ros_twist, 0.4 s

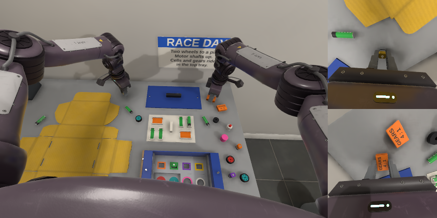R 627 -178 20, 0 -1 -100, -97 26 0, 29. L 600 277 25, 0 0 -100, 66 75 0, 19. Base. Head 7 57. Camera 127 9 643, 54 7 -84, 12 -99 0

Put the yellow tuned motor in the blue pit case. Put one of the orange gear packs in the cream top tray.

right_twist: {linear: {x: -0.007, y: 0.006, z: 0.042}, angular: {x: 0.00, y: -0.01, z: 0.02}}
right_gripper: {position: 0.025}
left_twist: {linear: {x: -0.004, y: 0.000, z: 0.041}, angular: {x: 0.00, y: -0.01, z: -0.20}}
left_gripper: {position: 0.000}
cmd_vel: {linear: {x: 0.000, y: 0.000}, angular: {z: 0.000}}
head: {pan: 0.00, tilt: 0.00}
